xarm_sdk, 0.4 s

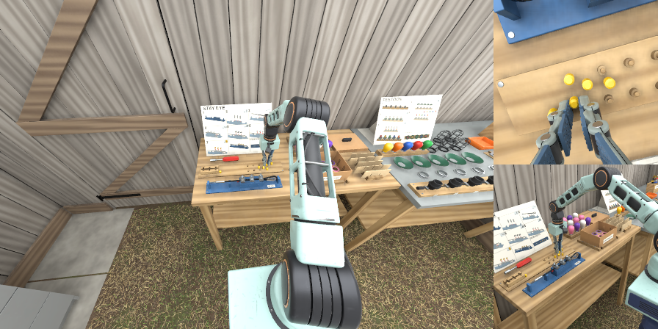R 657 -69 31, 1 0 -100, 2 100 0, 12. Base. Camera -1 126 725, 68 -8 -73, -12 -99 0
arm.set_servo_cartesian([657.2, -68.7, 31.1, -179.7, 0.8, 178.8])
arm.set_gripper_position(72)
base.move(0.0, 0.0, 0.0)

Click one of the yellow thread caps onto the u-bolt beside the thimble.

arm.set_servo_cartesian([644.1, -62.2, 62.8, -179.7, 0.8, 178.8])
arm.set_gripper_position(0)
